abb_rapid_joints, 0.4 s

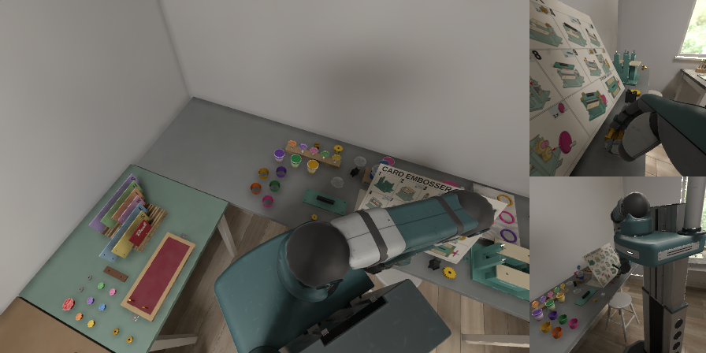R joints 102 89 109 -71 52, 3 -445 881, 38 -51 -77, -78 -63 3, 17, tips 15 31 124, 23 63 125, 6 63 124. Torso joints 928. Base. Head -28 58. Camera 1 140 1865, 47 -25 -85, -47 -88 0
MoveAbsJ [101.9,89.1,109.0,-71.1,52.3], vmax, fine, tool0;
g_MoveTo 16.8;
Set_thumb [15.4,31.4,123.6];
Set_index [23.3,63.0,125.1];
Set_middle [5.9,63.3,124.3];
Set_torso [927.6];
Set_base [0.0,0.0,0.0];
Set_head [-28.0,58.1];

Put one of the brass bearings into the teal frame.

MoveAbsJ [101.7,78.3,119.5,-70.8,52.4], vmax, fine, tool0;
g_MoveTo 1.6;
Set_thumb [16.4,43.3,120.2];
Set_index [22.8,56.2,123.3];
Set_middle [6.2,57.8,122.6];
Set_base [0.1,0.0,0.0];
